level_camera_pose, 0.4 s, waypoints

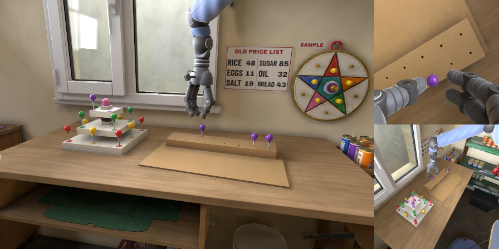R 52 204 933, -2 100 -1, -64 -1 77, 28, tips 0 -26 176, 15 24 178, -15 24 178. Base. Camera 1196, 1 26 96, 100 -2 0
R513551483498600499436499577028t500500500i500500500m500500500 B500500500

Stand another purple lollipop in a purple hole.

R518556483498600501436498577028
